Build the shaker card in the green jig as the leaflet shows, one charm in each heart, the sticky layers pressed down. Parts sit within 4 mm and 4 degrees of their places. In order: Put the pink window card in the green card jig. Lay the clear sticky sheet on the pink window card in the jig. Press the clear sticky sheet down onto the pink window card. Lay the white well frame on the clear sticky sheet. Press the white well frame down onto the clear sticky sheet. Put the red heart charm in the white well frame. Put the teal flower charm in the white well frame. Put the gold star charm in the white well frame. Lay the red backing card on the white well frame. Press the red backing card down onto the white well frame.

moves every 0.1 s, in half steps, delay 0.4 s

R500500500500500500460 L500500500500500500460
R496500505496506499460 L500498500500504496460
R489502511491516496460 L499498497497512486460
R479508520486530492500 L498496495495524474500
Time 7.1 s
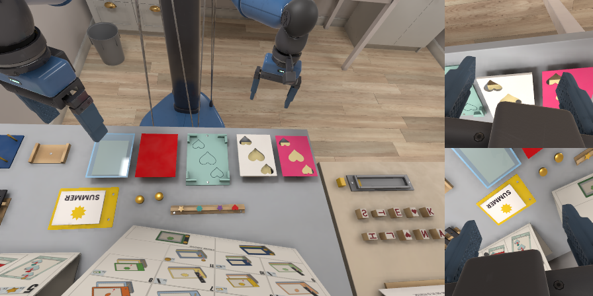C560 R442586305504599491593493465094e424556383 L546622361499599486597497475094e517582441

R471510529483544489460 L497492492495534464460
R464512535482552486460 L495490491497540460460
R461512538484554485460 L496492490497542458460
R462512541486554481470 L496492488498544456467
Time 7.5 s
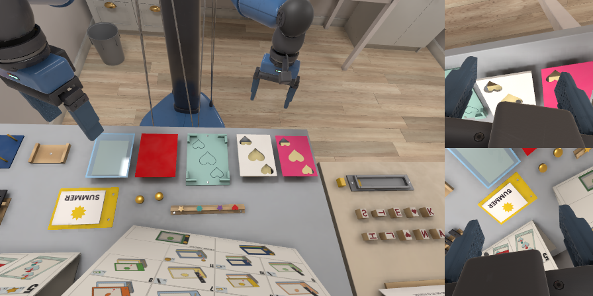C560 R440587307506598484588487454073e422561389 L546622360508598484593487466076e516582443

R463514539488554482500 L496492488500544457500
R463514539490554481500 L496490488502542458500
R463514539493554480500 L496490488504542458500
R468512532494546483500 L494490489506542459500
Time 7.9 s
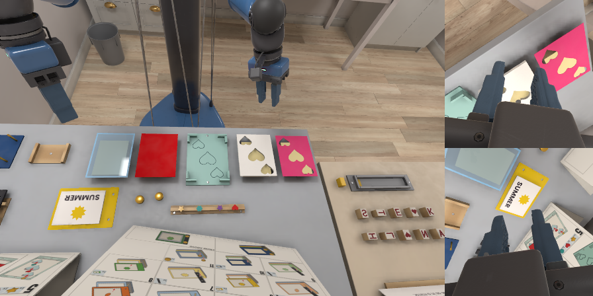C560 R432590315508595468560470426015e416571404 L545620358533591475568459440018e516581450

R478508523496532488500 L494490489506542457500
R487504512499518493500 L494490489506540457500
L493490486506540457500
R500500500 L493490486507540455500
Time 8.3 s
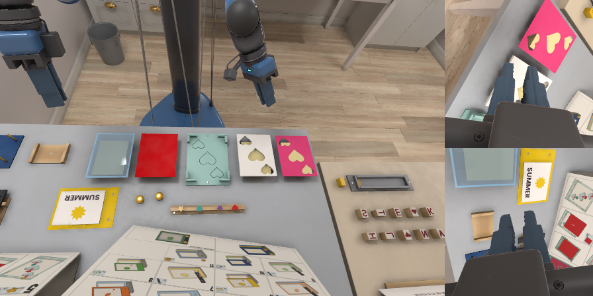C560 R424593323507591459522459411014e413577417 L544618355551578464529445422014e518581455

L492490488510538454500
L492488488510538454500
L489490489510538454500
L489490489510536452500
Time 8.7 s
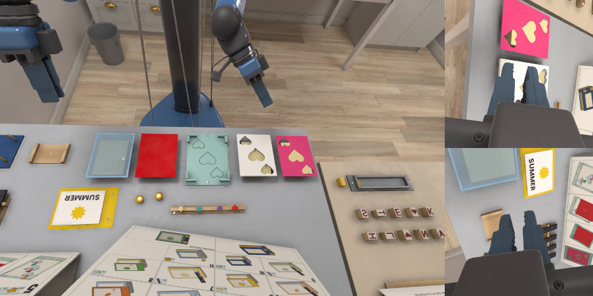C560 R422593325507591458513458410014e412578419 L543616352561561450484448416014e521580460

L490488487510534452500
L488488487510532452500
L487490489511532451500
L487490489512532449500
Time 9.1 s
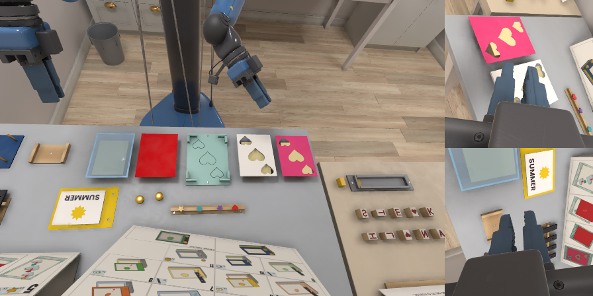C560 R422593325506591458513458410014e412578419 L540613349564543436445468423014e524579463

L487488489512530449500
L487490490512528449500
L485490490512526449500
L485490490513524447500
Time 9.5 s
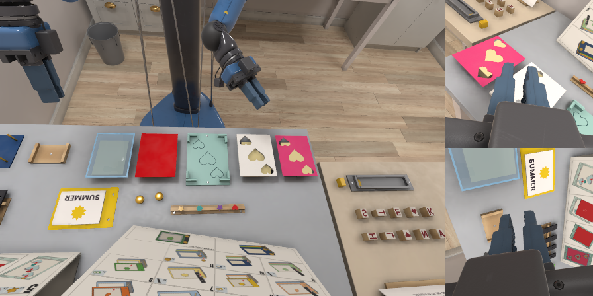C560 R422593325506591458514458410014e412578419 L538611346559525424421501439014e525578466

L485490490513524447500
L485492490514522448500
L485492490513520445500
L485492490513520445500
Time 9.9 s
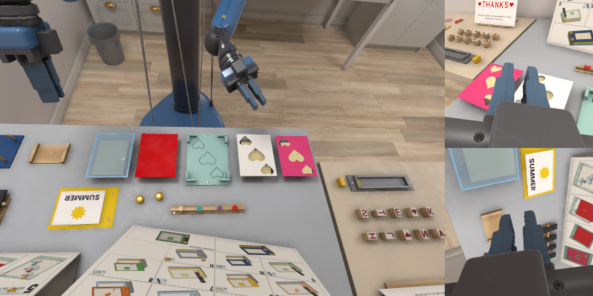C560 R422593325506591458514458410014e412578419 L534609344550511414419540458014e525577468

L485492490513520445500
L482492491513518445500
L482492491513518445500
L485492490513516445500
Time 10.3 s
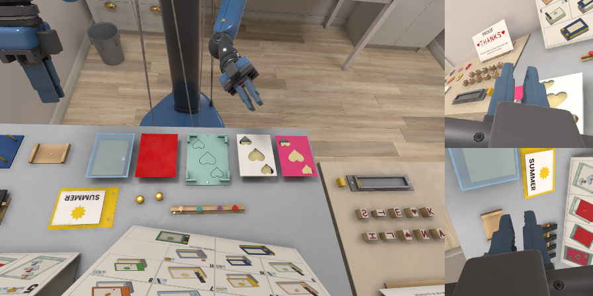C560 R422593325506591458514458410014e412578419 L531607341538503408438575477014e523577469

L485494490513516445500
L486494492510514454500
L491496496506508468500
L494498498503504482500
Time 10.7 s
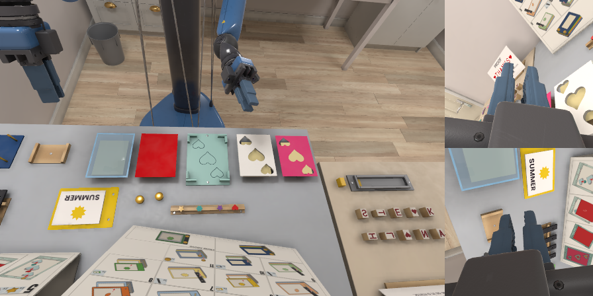C560 R422593325506591458514458410014e412578419 L527605339525500403473596493014e521577470

L498498499503502493500
hold
hold
hold
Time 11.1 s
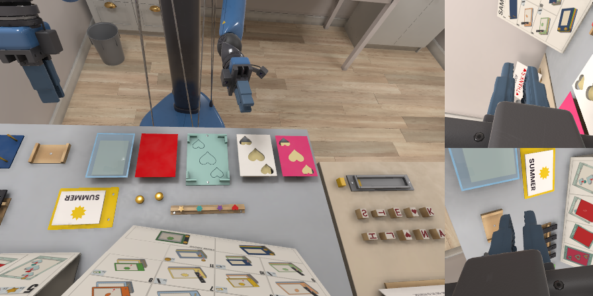C560 R422593325506591458514458410014e412578419 L525605338518500402499600500014e520577470

B499503502
B498512507
B495524513
B493533518
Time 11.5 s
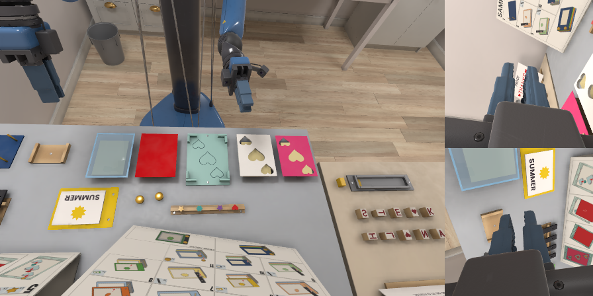C560 R422593325506591458514458410014e412578419 L525605338518500402500600501014e519576470

L514502502499500502500 B492539521
B491541522
B491539521
B493532518
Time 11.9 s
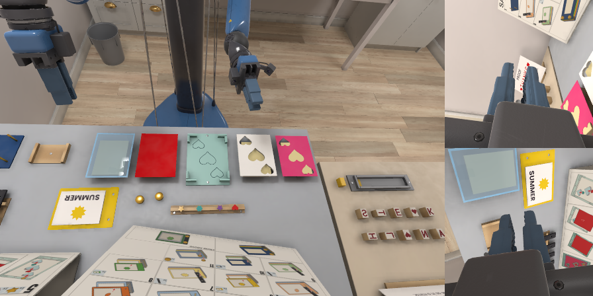C560 R434594325509591459517458411014e423578419 L537604341522500402501600501014e528576474

B495523514
B497512508
hold
hold
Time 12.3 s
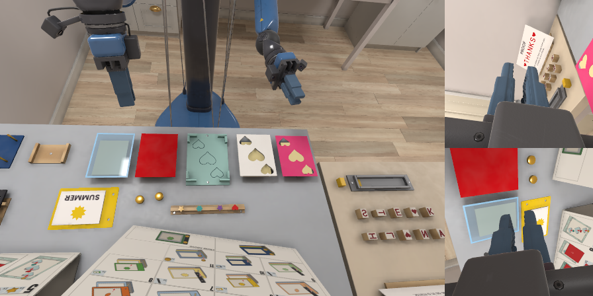C560 R464593326510591459523458412014e443578419 L565605350528500404499600500014e545576481

hold
hold
hold
hold
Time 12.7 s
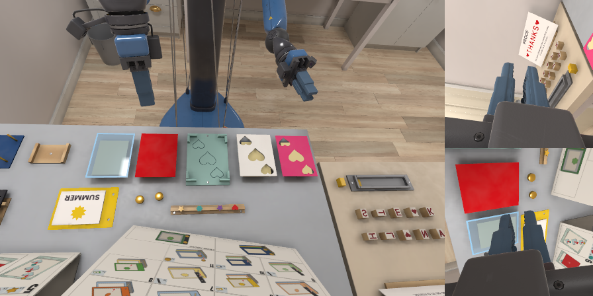C560 R467593327511591459524458412014e447578419 L569605351529500404500600500014e548576482

R502502501 L502502501 B500500500
R498512499e500512500 L498512499e500512500
R496526500e500526500 L496524500e500526500
R497536501e500536500 L498536499e500536500
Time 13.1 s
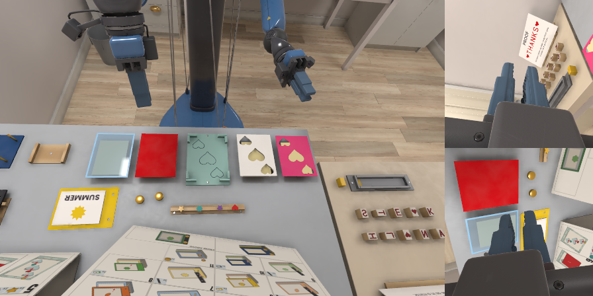C560 R467593327511591459524458412014e447578419 L569605351529500404500600500014e548576482

R500544500e499540502 L500546500e499540497
R503548499e500542504 L502548501e499542497
R502544501e499542502 L504542502e500540500
R502538501e500540500 L502538501e500540500
